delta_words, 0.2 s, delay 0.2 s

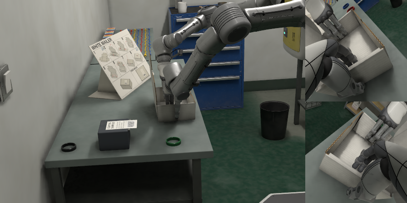R 42 657 1836, 0 100 7, 8 7 -99, 46, tips 14 21 134, 25 83 135, 6 83 135, -12 81 131. L 57 668 1615, 0 100 0, 10 0 -100, 41, tips 15 -28 134, 25 -85 135, 7 -86 135, -11 -83 132. Base. Camera 1580, -2 35 94, 100 6 0

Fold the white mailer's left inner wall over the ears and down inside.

R right 5 up 71 near 1 tipnear 3 open 3t500497500i500500500m500500500r500504500 L left 3 down 4 near 2 tipaway 0 close 3t500497500i500500500m500500500r500501500 B500500500
